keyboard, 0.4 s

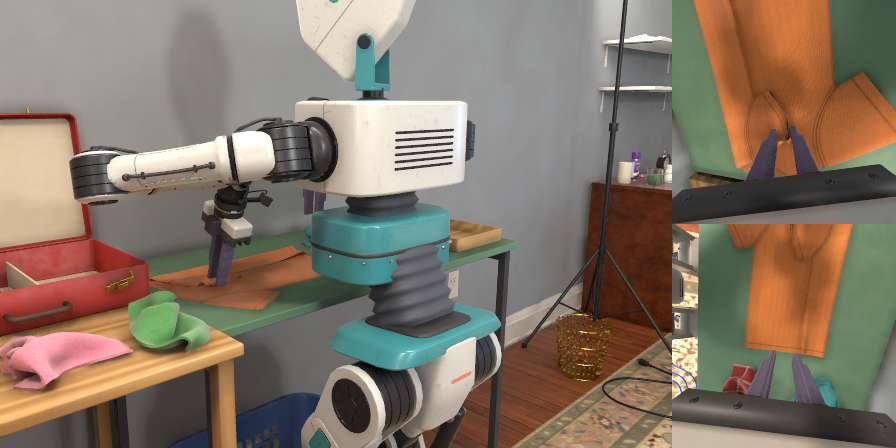R -58 278 1497, -6 100 7, -68 -9 73, 30. L -269 390 1284, -23 94 25, 64 34 -69, 24. Base. Camera 421, 0 20 98, 100 0 0

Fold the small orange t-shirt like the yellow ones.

L> d11 r3 s12 k3 l3
